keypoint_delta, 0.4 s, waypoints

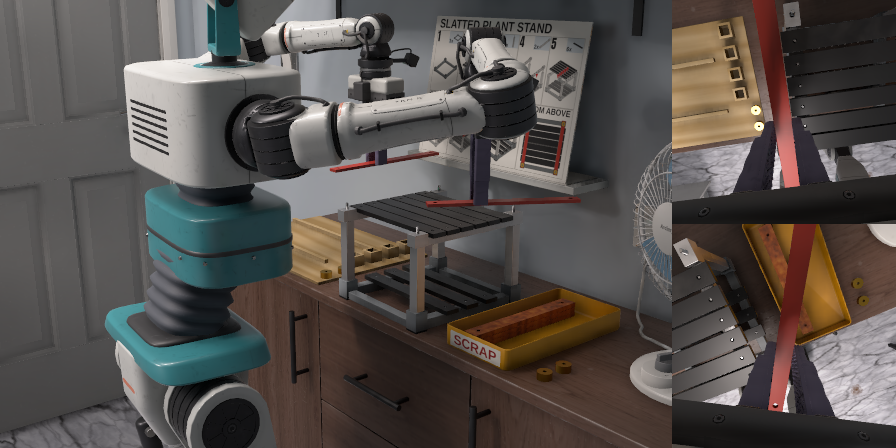R 243 382 1509, -1 100 0, 6 0 -100, 21. L 76 370 1794, 0 100 0, 57 0 -82, 21. Base. Camera 642, -1 27 96, 100 2 0

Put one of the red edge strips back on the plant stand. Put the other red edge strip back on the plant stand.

R487489541493499478509500525 L500500500488500517511500483 B500500500
